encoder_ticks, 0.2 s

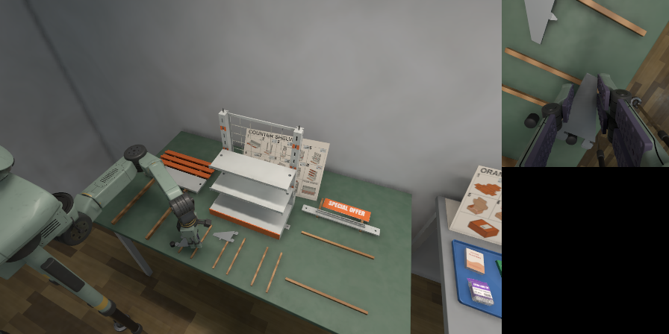R joints -6 92 86 124 88 90 -54, 450 -342 820, 1 -4 -100, -90 -44 1, 28. Torso joints 617. Base. Camera 58 -803 1796, 64 31 -70, 42 -91 -2
1983,3096,3028,3460,3047,3076,1430,28,617,0,0,2048

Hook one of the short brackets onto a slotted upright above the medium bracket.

1948,3090,3000,3500,3094,3032,1469,15,617,0,0,2048
